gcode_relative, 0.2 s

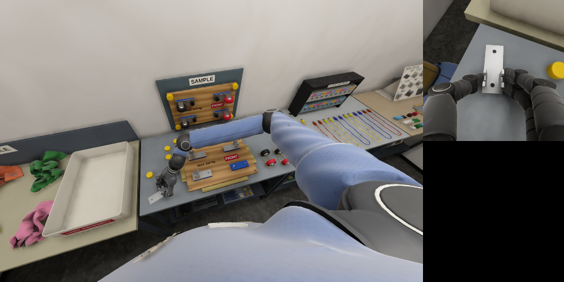R 461 197 38, -20 51 -84, 93 37 0, 32, tips 0 -28 176, 15 26 178, -15 26 178. Camera 130 -20 865, 60 -13 -79, -22 -98 0

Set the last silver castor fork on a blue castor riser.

G91 G1 X0.0 Y0.0 Z0.0 A0.0 B0.0 C0.0 S14.6
M100 (thumb) 0.0 13.5 -5.8
M100 (index) 0.0 -11.0 -3.8
M100 (middle) 0.0 -10.5 -4.2
